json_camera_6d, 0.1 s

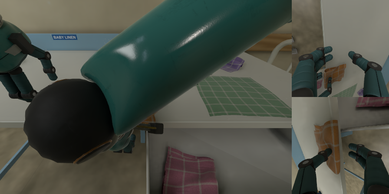R -45 75 347, 7 24 97, -5 97 -23, 42, tips 0 -30 145, 12 29 147, -12 29 146. L -238 -29 319, 0 50 87, 0 -87 50, 40, tips 0 29 146, 12 -28 146, -12 -27 146. Base. Head 0 34. Camera 1058, 0 -83 -56
{"right": {"position": [-0.045, 0.075, 0.347], "rotation": [0.996, 0.035, -0.085, -0.054, 0.971, -0.234], "gripper": 0.042, "thumb": [0.000, -0.030, 0.145], "index": [0.012, 0.029, 0.147], "middle": [-0.012, 0.029, 0.146]}, "left": {"position": [-0.238, -0.029, 0.319], "rotation": [-1.000, 0.002, 0.003, -0.001, -0.865, 0.501], "gripper": 0.040, "thumb": [0.000, 0.029, 0.146], "index": [0.012, -0.028, 0.146], "middle": [-0.012, -0.027, 0.146]}, "base": [0.000, 0.000, 0.000], "head": [0.001, 0.599]}

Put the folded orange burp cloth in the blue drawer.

{"right": {"position": [-0.045, 0.078, 0.350], "rotation": [0.996, 0.034, -0.084, -0.053, 0.971, -0.235], "gripper": 0.035, "thumb": [0.000, -0.025, 0.144], "index": [0.012, 0.025, 0.146], "middle": [-0.012, 0.025, 0.145]}, "left": {"position": [-0.238, -0.029, 0.319], "rotation": [-1.000, 0.002, 0.003, -0.001, -0.865, 0.501], "gripper": 0.039, "thumb": [0.000, 0.029, 0.145], "index": [0.012, -0.027, 0.146], "middle": [-0.012, -0.027, 0.146]}, "base": [0.000, 0.000, 0.000], "head": [0.001, 0.597]}
